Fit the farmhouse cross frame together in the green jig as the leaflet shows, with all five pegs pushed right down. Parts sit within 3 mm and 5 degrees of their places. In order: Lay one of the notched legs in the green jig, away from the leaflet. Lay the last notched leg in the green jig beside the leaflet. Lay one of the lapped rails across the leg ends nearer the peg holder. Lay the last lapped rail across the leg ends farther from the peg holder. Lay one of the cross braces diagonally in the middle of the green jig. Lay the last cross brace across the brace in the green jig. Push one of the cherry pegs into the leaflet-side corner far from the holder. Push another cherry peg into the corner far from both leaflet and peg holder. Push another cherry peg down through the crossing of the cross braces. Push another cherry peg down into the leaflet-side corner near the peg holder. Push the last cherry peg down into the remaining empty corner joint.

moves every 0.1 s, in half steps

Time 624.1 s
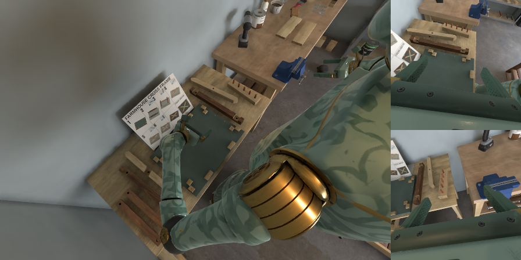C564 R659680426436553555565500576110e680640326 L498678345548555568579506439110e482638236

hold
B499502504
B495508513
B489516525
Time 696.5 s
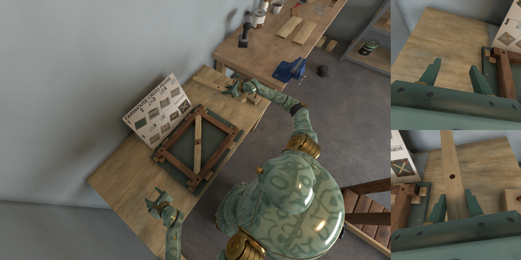C564 R538738441431561540550500587038e637712380 L433729274436557551562500578060e476711175

R521486382500480500500
R511490380500478500500
R499494379500474502500
R489496379500472502500
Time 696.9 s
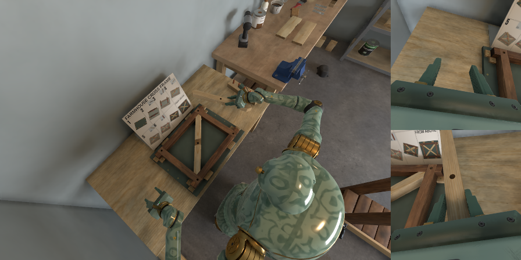C564 R541736413425561527534501594038e650703376 L433729273436557551562500578060e476711174

R476496382500470500500
R464496384500470500500
R453498386500470502500
R445500391499470504500
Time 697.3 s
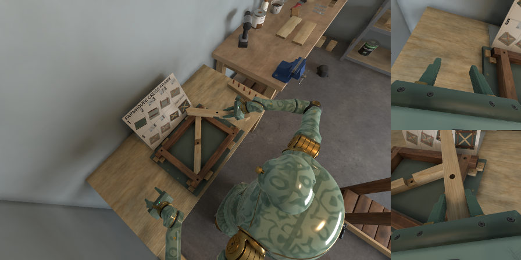C564 R535736392422562513516500599038e649705376 L433729273436557551562500578060e476711175

R436502396500470502500
R429502401500470502500
R422502406500470502500
R418502412499470504500
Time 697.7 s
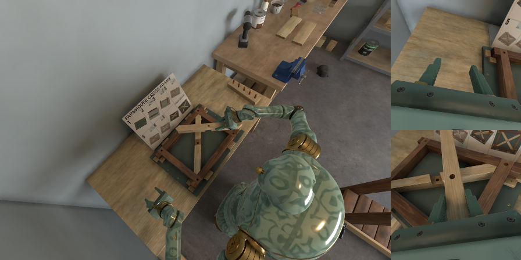C564 R518737369422562493492501600038e635718378 L433729273436557551562500578060e476711175

R415506417499472504500
R420512426500474502500
R441526447500482502500
R468536471500490502500
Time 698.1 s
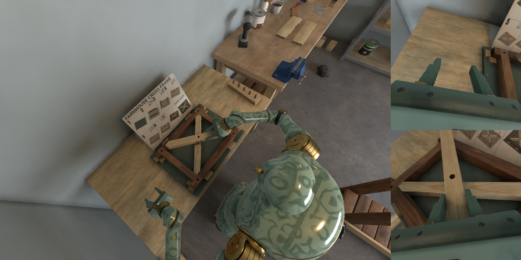C564 R504740357423561482477500597038e616726378 L433729273436557551562500578060e476711175

R490528488
R498510498
hold
hold
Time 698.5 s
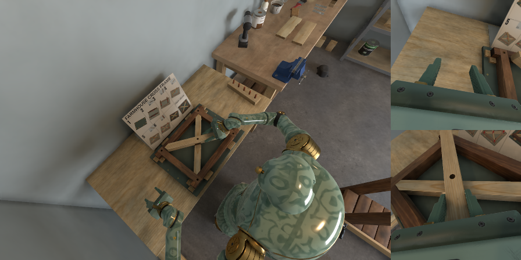C564 R503744355423561480475500597038e615728376 L433729273436557551562500578060e476711175

R500506500498500502500
R500514500
R500518500
R500516498
